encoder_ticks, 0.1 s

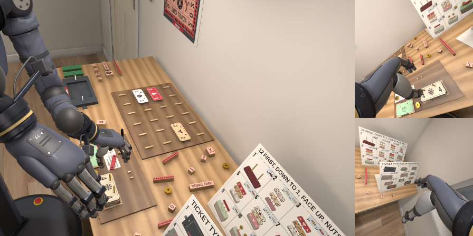R joints 72 44 -49 108 54 -98 47, 573 -211 466, 0 0 -100, 100 0 0, 96, tips 15 -12 123, 21 106 124, 4 106 125, -13 107 122, -28 104 102. L joints 17 -1 -39 103 -29 -111 73, 478 84 185, 0 1 -100, -68 -73 -1, 60, tips 15 -9 125, 24 -84 125, 7 -84 125, -10 -41 66, -21 -39 60. Torso joints 850. Base. Camera 803 -443 882, -19 75 -64, 94 32 10
2864,2549,1492,3278,2666,937,2588,96,15,-12,123,21,106,124,4,106,125,-13,107,122,-28,104,102,2242,2037,1607,3216,1713,791,2882,60,15,-9,125,24,-84,125,7,-84,125,-10,-41,66,-21,-39,60,850,0,0,2048

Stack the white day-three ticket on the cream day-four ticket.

2863,2551,1494,3280,2667,938,2588,96,15,-12,123,21,106,124,4,106,125,-13,107,122,-28,104,102,2242,2036,1605,3216,1711,790,2882,59,15,-10,125,24,-84,125,7,-84,125,-10,-41,66,-21,-39,60,850,0,0,2100
